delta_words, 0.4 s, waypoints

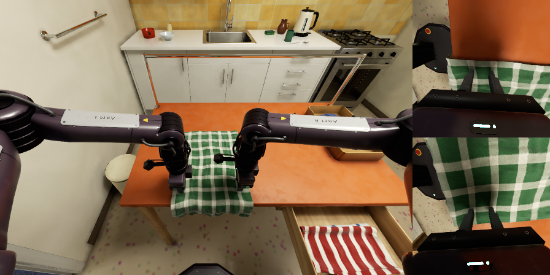R 124 552 296, 0 100 1, 0 -1 100, 34. L -92 558 290, 0 100 0, 0 0 100, 34. Base. Head 0 46. Camera 1412, 0 72 69, 100 0 0

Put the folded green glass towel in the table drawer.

R down 5 away 1 L down 3 tipaway 0 B500500500
